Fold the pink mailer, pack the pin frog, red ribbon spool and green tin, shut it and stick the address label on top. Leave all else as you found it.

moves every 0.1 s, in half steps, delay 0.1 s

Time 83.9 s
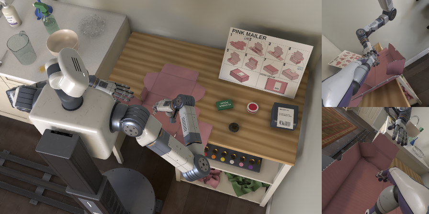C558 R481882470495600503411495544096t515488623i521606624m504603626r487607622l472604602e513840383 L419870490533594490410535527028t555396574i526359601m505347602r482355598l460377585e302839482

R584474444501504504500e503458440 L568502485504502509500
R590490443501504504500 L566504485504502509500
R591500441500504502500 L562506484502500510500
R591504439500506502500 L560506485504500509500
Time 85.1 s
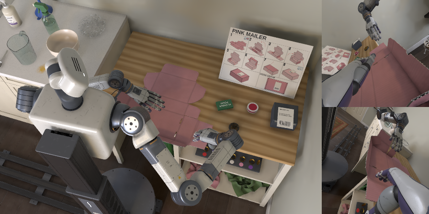C558 R528881427491599506420489559096t515488623i521606624m504606626r487607622l472604602e503825352 L454875482513599496406514531028t555396574i526359601m505347602r482355598l460377585e346848492

R501532414497516495500e432518470 L537516490502500508500
R477540415495516495500e419516467 L535514490504500507500
R459542419492516493500e406524474 L533516491503500505500
R452546421490516492500e397524478 L533518491503500505500
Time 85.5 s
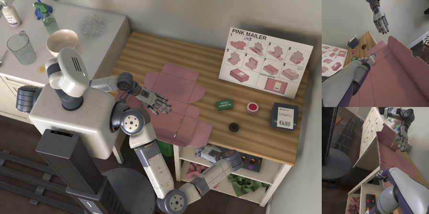C558 R529888408495600505427493568096t515488623i521606624m504606626r487607622l472604602e488828345 L462878480507600498405507531028t555396574i526359601m505347602r482355598l460377585e356847492

R451544427492514493500e397526490 L531514491501500506500
R467528454495508495500e434518498 L519508494
Re476510501
hold
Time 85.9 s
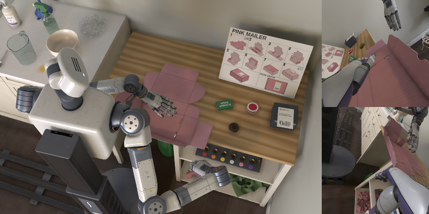C558 R520896393500600500434500576096t515488623i521606624m504606626r487607622l472604602e469833342 L467881478503600499405503531028t555396574i526359601m505347602r482355598l460377585e363847490

L500500502
hold
hold
L500500498
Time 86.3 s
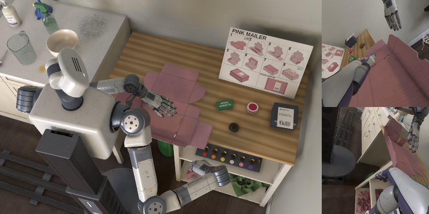C558 R520896393500600500434500575096t515488623i521606624m504606626r487607622l472604602e469833342 L468881478503600499405503531028t555396574i526359601m505347602r482355598l460377585e363847490

hold
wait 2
Lt503502501i500499498
Lt519519511i499507506m500506506r501502502
Lt521547529i497519516m499519515r502508508l502502504
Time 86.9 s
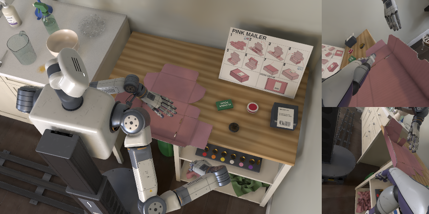C558 R520896393500600500434500575096t515488623i521606624m504606626r487607622l472604602e469833342 L468881478503600499405503531029t558397575i526361602m505347602r482355598l460377585e363847490

Lt500575544i496528519m499533520r504522517l505507509
Lt457588539i497519512m499533514r504526518l509514514
Lt446570521i498515507m500526508r503526514l509515513
Lt457537505m500514503r502517507l506510508
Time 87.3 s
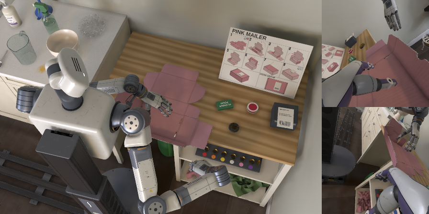C558 R520896394500600500434500575096t515488623i521606624m504606626r487607622l472604602e469833342 L468881478503600499405503531072t562470620i522387621m504379622r486376614l465384594e363847490

Lt480518497l503505504
Lt490508498
Rt505503501i500503499m500501499
Rt534524502i501513494m500509498r500503499
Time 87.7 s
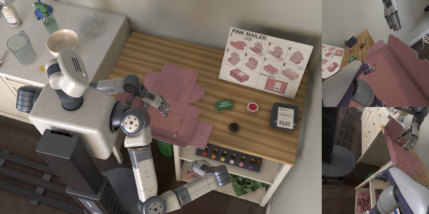C558 R520896394500600500434500575096t515488623i521606624m504606626r487607622l472604602e469833342 L468881478503600499405503531096t517511623i521397625m504393625r488393621l472395602e363847490

Rt557554489i503522488m500519496r499512496l498504497
Rt551580469i505531477m501533487r497524488l494507495
Rt513587454i504525480m501532484r496527484l491513489
Rt485563463m501524484r497519487l491515486
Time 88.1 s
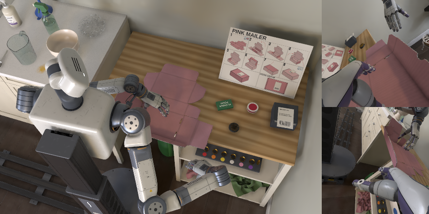C558 R520896394500600500434500575074t574538613i524628612m504627620r486620617l470606601e469833342 L468881478503600499405503531096t515512623i521397625m504393625r488393621l472395602e363847490

Rt479533480i501506494m500513489r498510492l494511489
Rt487512493i501503496m500506493r499508492
Rt493505498i501503496m500503497l498504496
Rl498505494
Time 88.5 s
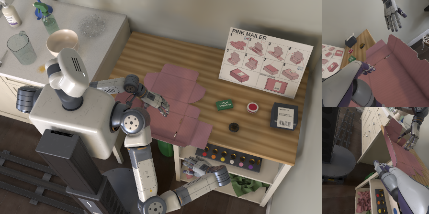C558 R520896394500600500434500575030t559602575i526642599m505653603r483643600l462618591e469833342 L468881478503600499405503531096t515512623i521397625m504393625r488393621l472395602e363847490

Ri500501499
Rt499501499
hold
Rt500500499
hold
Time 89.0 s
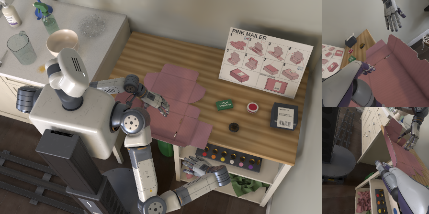C558 R520896394500600500434500575029t556604574i527644597m505654602r483645598l460621588e469833342 L468881478503600499405503531096t515512623i521396625m504393625r488393621l472395602e363847490

hold
hold
hold
hold
Rl501500500
Rl501500500
hold
Rl499500500
Rl499503496
Rl499503496
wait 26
R479526525 L512536499500500502500
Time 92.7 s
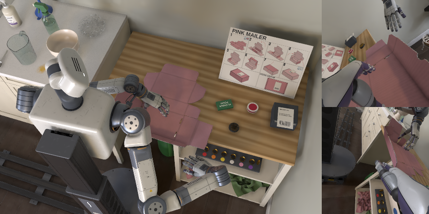C558 R520896394500600500434500575030t556604574i527644597m505654602r483645598l461621588e469833342 L468881478503600499405503531096t515512623i521396625m504393625r488393621l472395602e363847490

R458550548 L522570499503500503500
R462546549 L520572500
R474526539 L511554502
R485512534 L504538499
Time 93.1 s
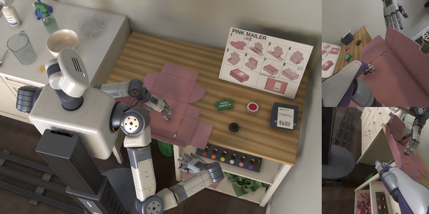C558 R514903401500600500434500575030t556604574i527644597m505654602r483645598l461621588e466837345 L471892478501600500405501531096t515512623i521396625m504393625r488393621l472395602e366849487

R493502534500498500500 L500526498
R517488537500494502500 L496524501
R536476543500490502500
R543472548500486500500 Lm501499501
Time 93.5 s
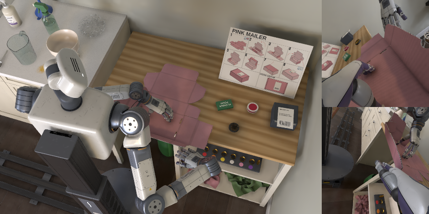C558 R512904408500600500433500574030t556604574i527644597m505654602r483645598l461621588e468840348 L472895478504600500405503531096t514513622i521396625m503394625r488393621l472395602e367850486

R536472549500486500500 Lt501498501
R526470554500484500500 L494524501t500497501m501498501
R517470558500482500500r498501499 Lt500496501
R508474562500480500500r498501498l500499500
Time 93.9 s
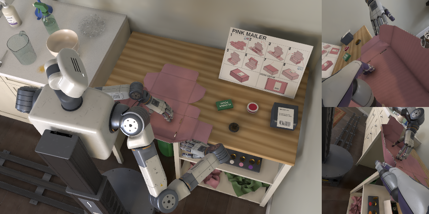C558 R520897419500600500425500566030t556604574i527644597m505654602r484644599l461621588e482841353 L472895478504600500405504531096t515514622i521396625m504395625r488393621l472395602e367850486

R500478564500476502500 Lm501497501
R492482565500472502500m500501499e546510543 Lt501495501
R485488563500470502500m499501498l499504495
R480494558500468500500m498503496
